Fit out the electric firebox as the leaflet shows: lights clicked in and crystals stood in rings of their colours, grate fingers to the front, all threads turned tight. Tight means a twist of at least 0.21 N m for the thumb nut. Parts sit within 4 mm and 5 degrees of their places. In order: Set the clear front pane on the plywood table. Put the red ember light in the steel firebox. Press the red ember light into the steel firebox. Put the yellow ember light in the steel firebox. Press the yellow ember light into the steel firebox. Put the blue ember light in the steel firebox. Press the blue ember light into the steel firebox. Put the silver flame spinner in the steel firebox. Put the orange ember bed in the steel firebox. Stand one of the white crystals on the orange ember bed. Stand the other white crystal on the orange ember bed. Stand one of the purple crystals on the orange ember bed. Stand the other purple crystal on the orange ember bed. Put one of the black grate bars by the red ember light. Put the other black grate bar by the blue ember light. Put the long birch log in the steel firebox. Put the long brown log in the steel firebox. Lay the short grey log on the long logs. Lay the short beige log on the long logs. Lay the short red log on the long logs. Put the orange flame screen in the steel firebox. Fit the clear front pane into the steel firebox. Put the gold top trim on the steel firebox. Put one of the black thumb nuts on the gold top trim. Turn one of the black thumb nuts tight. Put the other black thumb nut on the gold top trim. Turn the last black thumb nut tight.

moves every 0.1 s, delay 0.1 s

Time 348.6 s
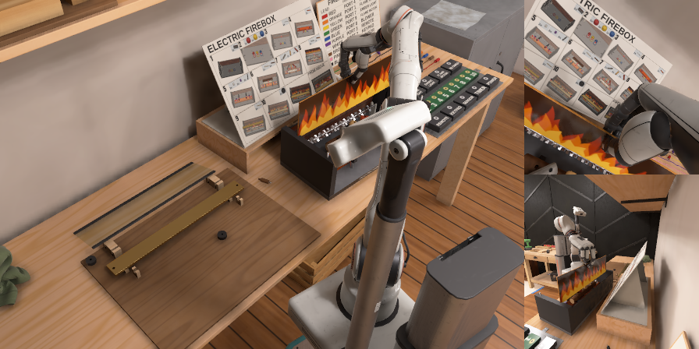C543 R572729611494600505438492578000t520556676i532575678m508576677r486561580l469559572e580678485

hold
hold
R501498498500501500500
R501499499
hold
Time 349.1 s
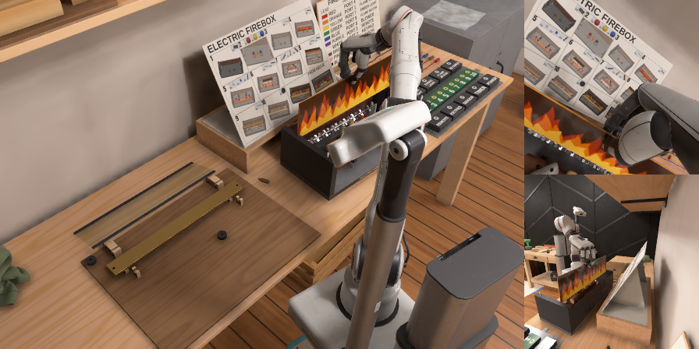C543 R572730611494600505438492578000t520556676i532575678m508576677r486561580l469559572e580678485

hold
R500498499
hold
Rt504534485i497482491
R499498498
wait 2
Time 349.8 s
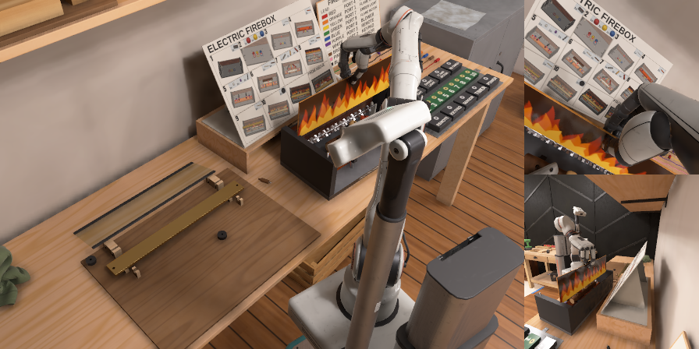C543 R572730611494600505438492578000t520556676i531575678m508576677r486561580l469559572e580678485

hold
R500503498
R500510498
R500518499
R501523499
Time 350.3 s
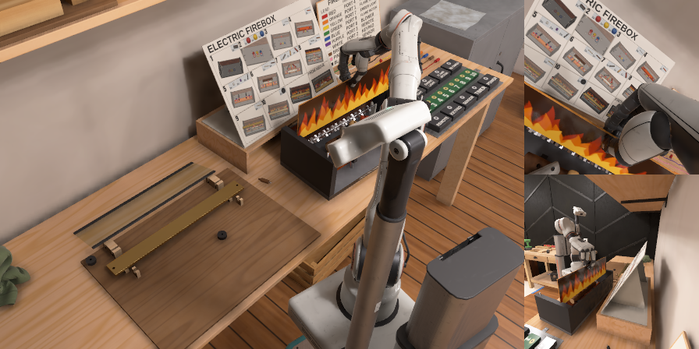C543 R572733611494600505438492578000t520556676i531575677m508576677r486561580l469559572e580678484

R501526498501500501500
R500526498
R500527498
R500527499
R500527499
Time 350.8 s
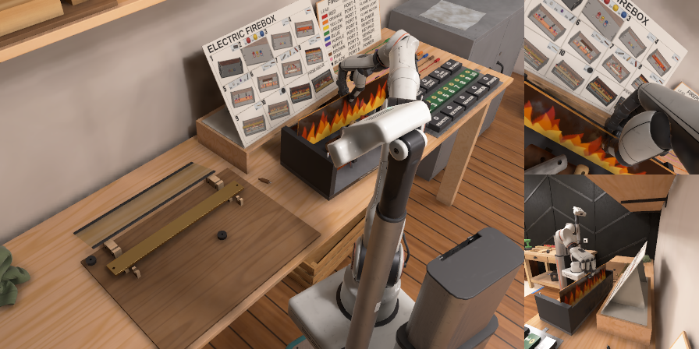C543 R573749611493600506438491578000t520556676i531575677m508576677r486561580l469559572e580678484

R500526498
R500522498
R500517499
R500511499
R499505499
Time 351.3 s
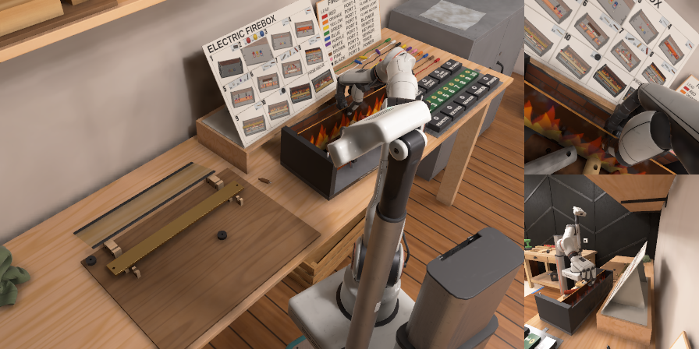C543 R573762611493600506438491578000t520556676i531575677m508576678r486561580l469559572e580679486

R500501498
R500499498
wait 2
R500499499t502517494i499491497m500492496
Rt501500500i500499500m500499500
Rt500499500i500501500m500501500
Rt500499500i499501500m500501500
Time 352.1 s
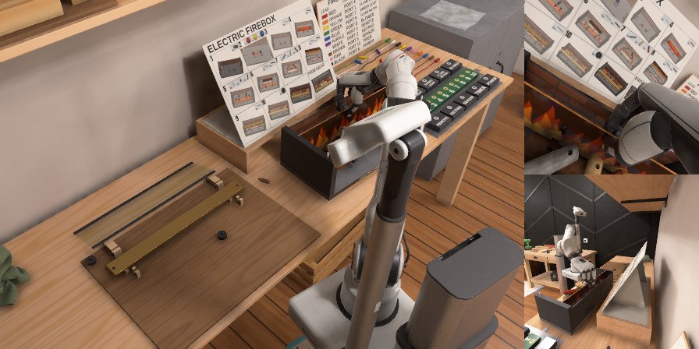C543 R573763611493600506438491578000t520556676i532576678m508576678r486561580l469559572e580679487

Rt500499499i499502499m500502499
Rt500498500i500503500m500503500
Rt500496500i501506500m500505500r500500504l501497503
Rt501496500i502505500r500499506l501496505
Rt501498500i502503500r500495507l501497508
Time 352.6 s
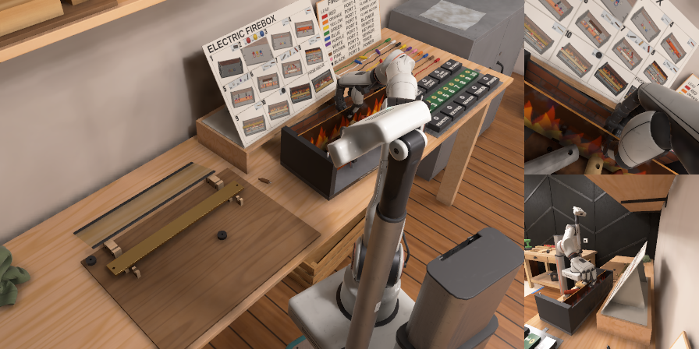C543 R573763611493600506438491578007t520552676i532580678m508580678r486561580l469559573e580679487

Rm501501500r500497508l501499506
R500495499r500501505l501499504
R500488498r500501505l500500503
R500480497r500500503l500500503
R500475497
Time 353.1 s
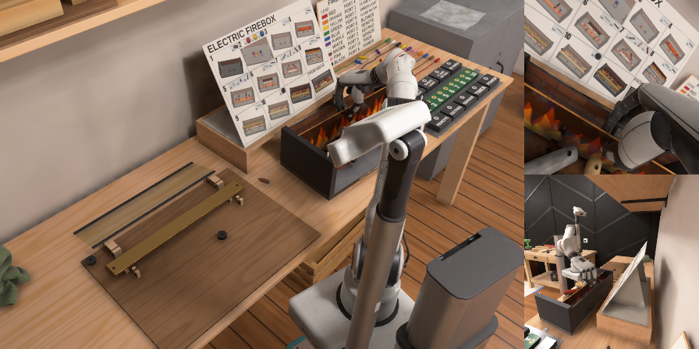C543 R573761611493600506438491578012t521550676i534583678m509583678r486558591l470555582e580679486

R500478498r500499502l501500502
R500489499
hold
hold
hold
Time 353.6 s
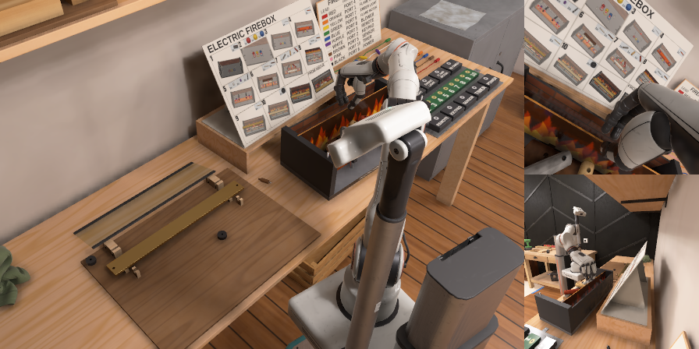C543 R573754611493600506438491578012t521550676i534583678m509583678r486557594l470555585e580678485

hold
R497484497t500496500i500504500m500504500
R492470494t500491500i500509500m500509500
R478469486500500499500t500488500i500512500m500512500
R464477479498500498500
R457488475498500498500
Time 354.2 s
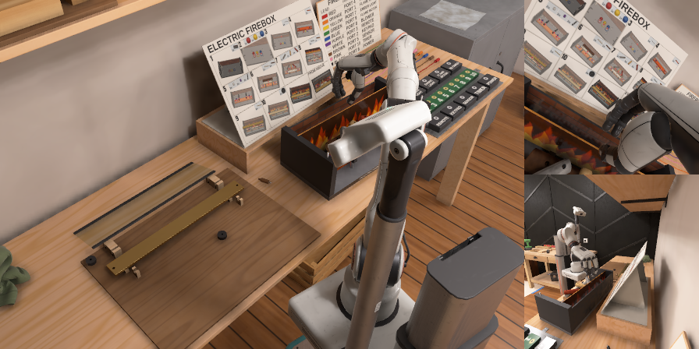C543 R568744608494600506438491578028t521542676i533591678m509591678r486557594l470555585e578676480

R454496473498500498500
R455503473498500498500
R455506474498499498500
R455507474498499499500
R455507474498500499500
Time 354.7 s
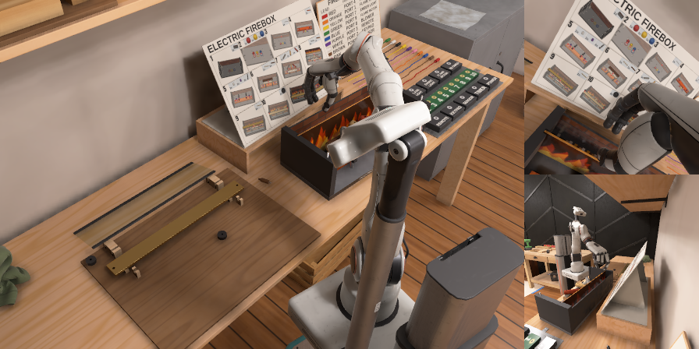C543 R544743594498600502438497578037t521537676i534595678m509596678r486557594l470555585e571671467

R455507473
R456507473499499500500
R456507473499499500500
R455507474499499500500
R455507474499499500500
